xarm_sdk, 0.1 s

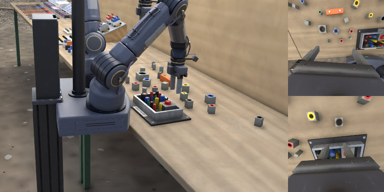R 424 42 947, 0 -1 -100, 16 -99 1, 47. L 351 365 1163, 0 0 -100, 0 -100 0, 110. Base. Camera -196 -1515 1534, 27 90 -35, 96 -27 5
right.set_servo_cartesian([424.5, 41.9, 947.0, 179.5, 0.3, 9.1])
right.set_gripper_position(360)
left.set_servo_cartesian([350.6, 365.0, 1162.5, 180.0, 0.1, 0.0])
left.set_gripper_position(850)
base.move(0.0, 0.0, 0.0)

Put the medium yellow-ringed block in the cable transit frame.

right.set_servo_cartesian([459.5, 80.2, 946.2, 179.8, -0.2, 8.6])
left.set_servo_cartesian([350.4, 364.9, 1162.6, 180.0, 0.0, 0.0])
